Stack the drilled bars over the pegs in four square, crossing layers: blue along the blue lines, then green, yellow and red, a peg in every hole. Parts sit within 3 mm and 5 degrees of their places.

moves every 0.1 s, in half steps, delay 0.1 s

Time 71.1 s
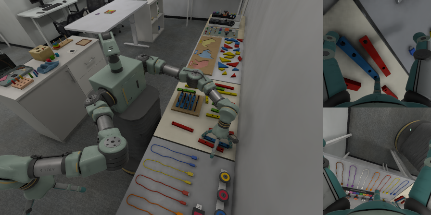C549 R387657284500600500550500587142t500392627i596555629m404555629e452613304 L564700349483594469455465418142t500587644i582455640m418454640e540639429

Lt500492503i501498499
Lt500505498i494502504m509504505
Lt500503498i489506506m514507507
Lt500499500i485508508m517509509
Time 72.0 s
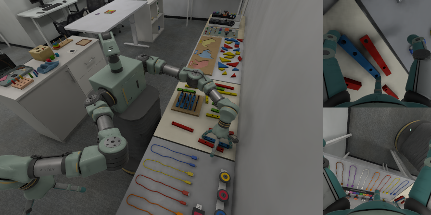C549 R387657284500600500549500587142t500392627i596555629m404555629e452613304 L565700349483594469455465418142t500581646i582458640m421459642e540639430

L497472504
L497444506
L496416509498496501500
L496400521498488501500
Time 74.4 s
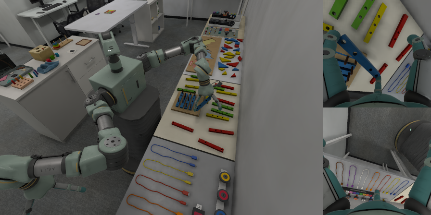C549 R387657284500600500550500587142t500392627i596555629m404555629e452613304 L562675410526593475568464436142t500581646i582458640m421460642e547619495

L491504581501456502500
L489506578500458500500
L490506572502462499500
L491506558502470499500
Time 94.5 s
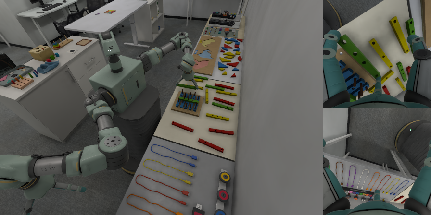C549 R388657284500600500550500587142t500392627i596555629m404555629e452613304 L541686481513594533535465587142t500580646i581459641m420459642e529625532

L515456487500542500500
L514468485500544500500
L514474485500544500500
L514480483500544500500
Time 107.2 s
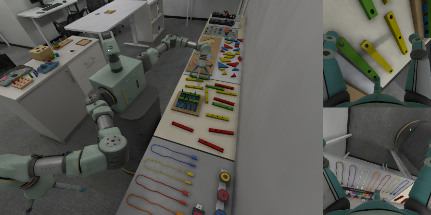C549 R388657284500600500550500587142t500392627i596555629m404555629e452613304 L566698503482587453469450419142t500581647i582453639m417453639e509639551

Lt500499500i483509509m518509509
Lm517508508
Li483506507m517506507
hold
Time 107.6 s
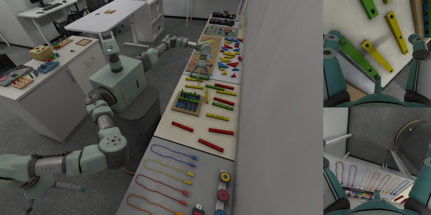C549 R388657284500600500549500587142t500392627i596555629m404555629e452613304 L566698503482587453469450419142t500581646i581459642m420459642e509639551

Lt500499500
L497488499
L497472499
L496444497
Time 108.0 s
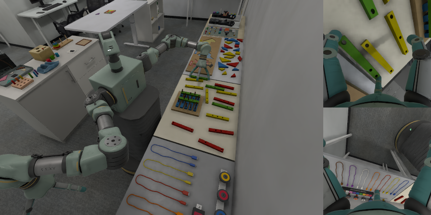C549 R388657284500600500549500587142t500392627i596555629m404555629e452613304 L566697503482587453469450419142t500580646i580460642m420460642e509639551

L494414490
L486398471
L473398444
L461418419503500501500
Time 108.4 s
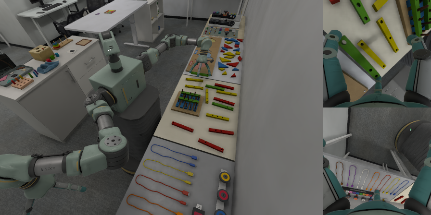C549 R388657284500600500550500587142t500392627i596555629m404555629e452613304 L564681498483587453469450419142t500580646i580460642m420460642e509638551

L450444399
L445468386
L443484383500500500500
L442494381
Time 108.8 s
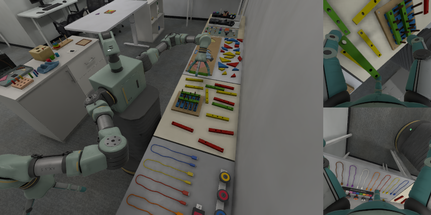C549 R388657284500600500550500587142t500392627i596555629m404555629e452613304 L555673479483587455469452418142t500580646i580460642m420460642e512636549

L444498380500500500500
L444500380e545472461
L444502380500500500500e551464455
L445504386
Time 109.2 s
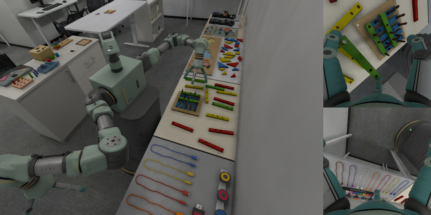C549 R388657284500600500550500587142t500392627i596555629m404555629e452613304 L546674459483588455469452418142t500580646i580460642m420460642e520631543

L448508396500500500500
L458510413
L469510437
L482506464499500498500
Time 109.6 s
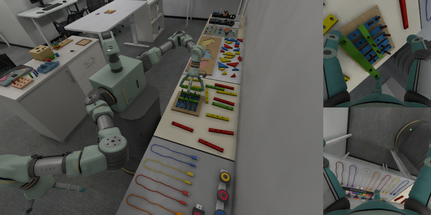C549 R388657284500600500549500587142t500392627i596555629m404555629e452613304 L538675441483588456469453418142t500580646i580460642m420460642e529627533

L491502484
hold
hold
hold
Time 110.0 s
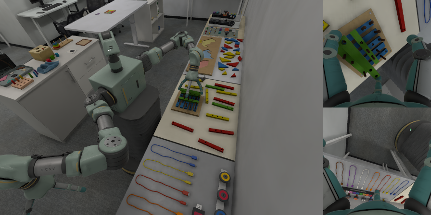C549 R387657284500600500550500587142t500392627i596555629m404555629e452613304 L536676437483588456468453418142t500580646i580460642m420460642e530626532

hold
L499498503
hold
L500500504
L499498503
hold
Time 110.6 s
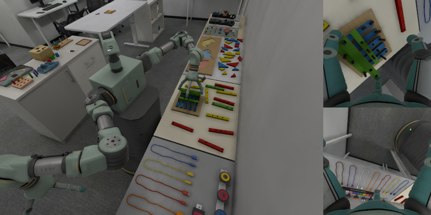C549 R387657284500600500550500587142t500392627i596555629m404555629e452613304 L537676438483588456468453418142t500580646i580460642m420460642e529627532

hold
L498498501
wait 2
L498508501
L498516501503500501500
L497522502
L498520501
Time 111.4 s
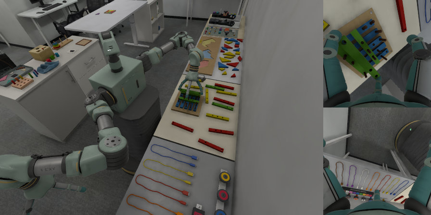C549 R387657284500600500549500587142t500392627i596555629m404555629e452613304 L536679438483588456468453417142t500580646i580460642m420460642e530627532

L499520503
L499524503
L498534501
L498544501
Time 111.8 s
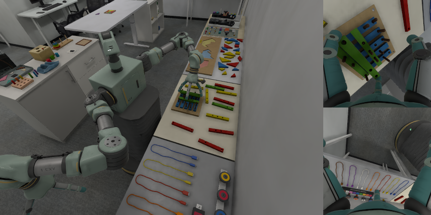C549 R388657284500600500549500587142t500392627i596555629m404555629e452613304 L537683438483589457468453417142t500580646i580460642m420460642e530629532

L498542501
L498532501
L498516501
hold
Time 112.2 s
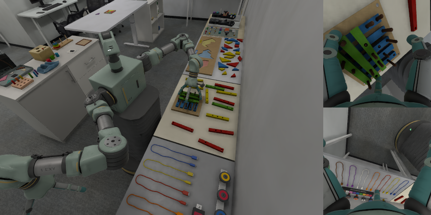C549 R388657284500600500549500587142t500392627i596555629m404555629e452613304 L537691438483589457469453417142t500580646i580460642m420460642e531631532

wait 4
Lt500501500i486505506m515505506
L497498499t500507497i493501503m507501503
Lt500516491i503495496m497495496
L496498497t500519488i508491492m493489492
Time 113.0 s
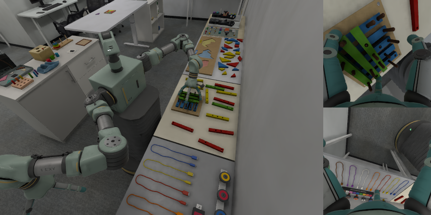C549 R388657284500600500550500587142t500392627i596555629m404555629e452613304 L536691438483589457469454417142t500584645i581460642m419460642e531631532

L496498497t500514491i508491492m492491492
L496494497i505492494m494493494
L497480499i501496498m498497498
L498464501
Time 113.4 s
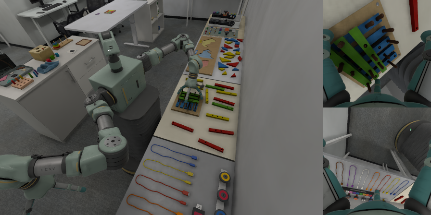C549 R388657284500600500549500587142t500392627i596555629m404555629e452613304 L536691437483589457469454417142t500601634i588450634m412450634e531631531

L498444501e499478498
L502432503e497472499
L522434515
L545448532
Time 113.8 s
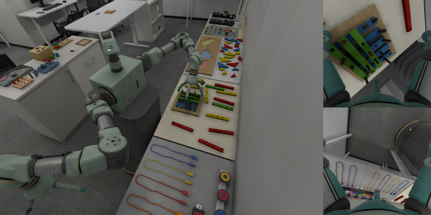C549 R387657284500600500549500587142t500392627i596555629m404555629e452613304 L537680438483589457468454417142t500601634i588449634m412449634e530627532

L574466550498500501500
L593478563498502501500
L604488570498502501500
L607494573497502499500
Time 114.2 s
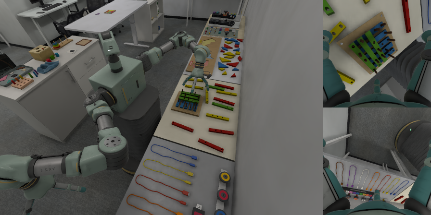C549 R387657284500600500550500587142t500392627i596555629m404555629e452613304 L551675447482588456468453418142t500601634i588449634m412449634e528628535

L607500573
L607502573497502499500
L605506572e523486471
R498498501 L604512570e528488464
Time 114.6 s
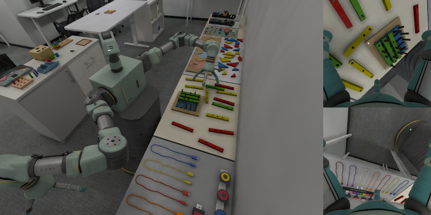C549 R388657284500600500549500587142t500392627i596555629m404555629e452613304 L571675460481587454468451419142t500601634i588449634m412449634e529628533

L596516565499500498500e535490455
L585524558
L562526545
L540520530
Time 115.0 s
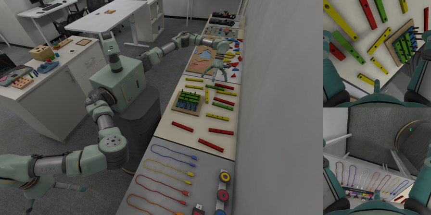C549 R388657284500600500550500587142t500392627i596555629m404555629e452613304 L588679471481586454468450420142t500601634i588449634m412449634e535627526

L518510515499502498500
L506502506
hold
hold
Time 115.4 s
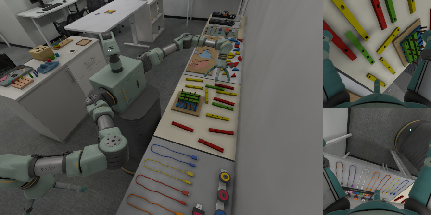C549 R388657284500600500549500587142t500392627i596555629m404555629e452613304 L592681474481586453467450420142t500601634i588449634m412449634e536627524

L497498499
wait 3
L495496498
hold
hold
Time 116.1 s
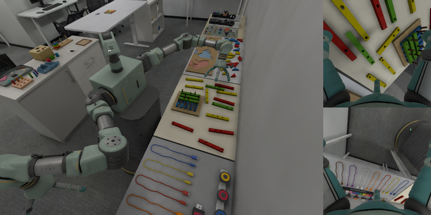C549 R388657284500600500550500587142t500392627i596555629m404555629e452613304 L592681474481586453467450420142t500601634i588449634m412449634e536627524

hold
L497506490
L493518479
L491540468503500501500
L490558466
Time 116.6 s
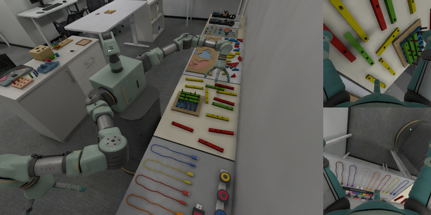C549 R388657284500600500550500587142t500392627i596555629m404555629e452613304 L591685471481587454467450420142t500601634i588449634m412449634e536629523

L492566474
L495560487
L496544497
L497528499
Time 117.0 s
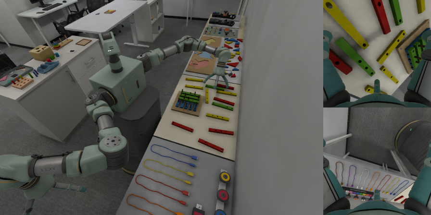C549 R388657284500600500549500587142t500392627i596555629m404555629e452613304 L591695468480587455467451420142t500601634i588449634m412449634e538633522

L497512499
hold
L498498501
hold
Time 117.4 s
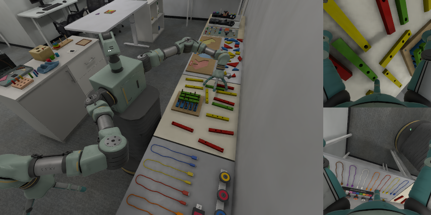C549 R388657284500600500550500587142t500392627i596555629m404555629e452613304 L591698468481587454467450420142t500601634i588449634m412449634e538634522

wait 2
Lt500495504i496502503m504502503
L499496503t500487509i489506509m510506508
Lt500487509m510506508
L497496504t500488507i489506508m511506508
L497498504t500491505i500500499m499499499
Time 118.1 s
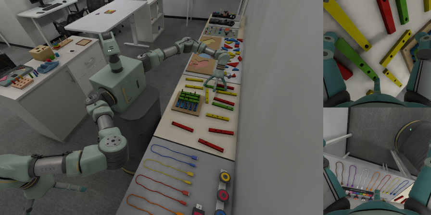C549 R388657284500600500550500587142t500392627i596555629m404555629e452613304 L591698468481587454467450420142t500589642i582454640m418454640e538634522

Lt500492503
L499498503i500498499m499498498
Lt500506497i494502504m507503504
Lt500504498i489506506m512506507
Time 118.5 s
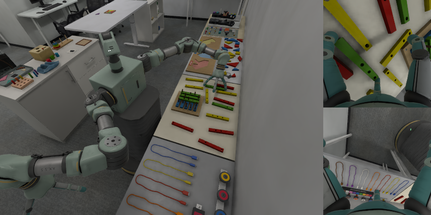C549 R388657284500600500550500587142t500392627i596555629m404555629e452613304 L591698468481587454467450420142t500580646i582453639m417453638e538634522

Lt500499500i485508507m516508508
Lm515507507
Li486505506
hold
